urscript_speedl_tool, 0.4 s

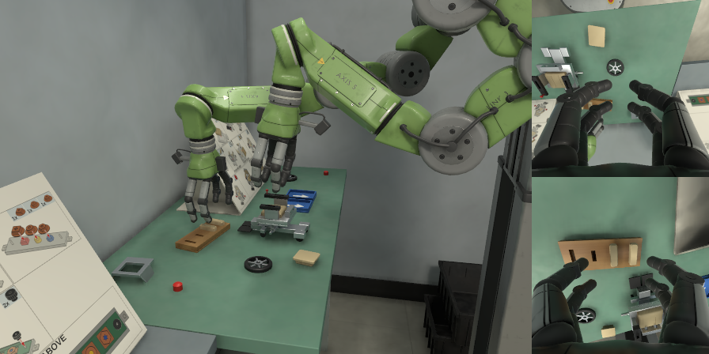R -134 372 960, 8 99 12, 42 -14 90, 82, tips 18 -53 147, 18 45 146, -18 47 147, -18 -46 146. L 7 246 779, -17 99 3, -32 -3 -95, 23, tips 19 20 147, 18 -20 147, -18 -20 147, -18 19 146. Base. Camera 1245, 0 29 96, 100 1 0

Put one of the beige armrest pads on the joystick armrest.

speedl(in_tool([0.021, -0.012, 0.038, -0.01, -0.01, 0.01]), a=5) # right
rq_move(151) # right
set_thumb([0.000, 0.027, -0.018]) # right
set_index([0.000, -0.036, -0.030]) # right
set_middle([0.000, -0.037, -0.035]) # right
set_ring([0.000, 0.037, -0.032]) # right
speedl(in_tool([0.000, 0.000, 0.000, 0.00, 0.00, 0.00]), a=5) # left
rq_move(207) # left
set_thumb([0.000, 0.000, 0.000]) # left
set_index([0.000, 0.000, 0.000]) # left
set_middle([0.000, 0.000, 0.000]) # left
set_ring([0.000, 0.000, 0.000]) # left
set_base([0.000, 0.000, 0.000])
